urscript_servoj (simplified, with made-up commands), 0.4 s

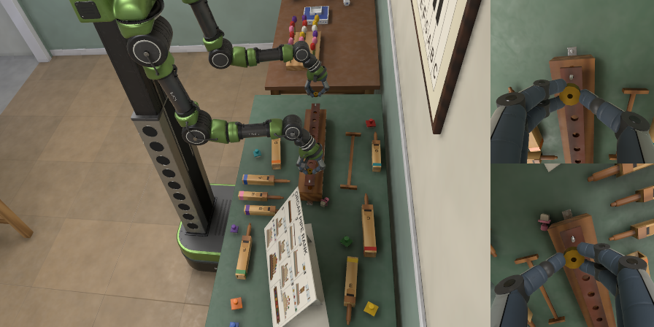R joints -7 2 88 -14 -55 -156, 536 -182 181, -4 1 -100, -98 20 4, 13, tips 0 -16 144, 12 14 145, -12 14 145. L joints 9 2 88 14 -54 157, 535 274 181, -4 1 -100, 99 -16 -4, 13, tips 0 15 143, 12 -15 145, -12 -15 145. Torso joints 838. Base. Camera 634 -1222 1481, -21 62 -76, 98 16 -14
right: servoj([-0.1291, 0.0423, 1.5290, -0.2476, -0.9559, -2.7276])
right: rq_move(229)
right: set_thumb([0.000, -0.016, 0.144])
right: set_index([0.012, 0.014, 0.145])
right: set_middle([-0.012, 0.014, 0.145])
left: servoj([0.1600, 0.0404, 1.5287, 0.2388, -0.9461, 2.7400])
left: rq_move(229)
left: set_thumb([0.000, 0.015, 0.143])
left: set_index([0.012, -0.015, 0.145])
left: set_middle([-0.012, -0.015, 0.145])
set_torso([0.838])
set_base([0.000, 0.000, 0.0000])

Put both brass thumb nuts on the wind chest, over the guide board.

right: servoj([-0.1296, 0.0521, 1.4304, -0.2651, -0.8708, -2.6989])
right: rq_move(255)
right: set_thumb([0.000, 0.008, 0.131])
right: set_index([0.012, -0.008, 0.134])
right: set_middle([-0.012, -0.007, 0.135])
left: servoj([0.1582, 0.0501, 1.4302, 0.2542, -0.8602, 2.7149])
left: rq_move(255)
left: set_thumb([0.000, -0.009, 0.131])
left: set_index([0.012, 0.006, 0.135])
left: set_middle([-0.012, 0.008, 0.133])
set_base([0.000, 0.000, 0.0002])
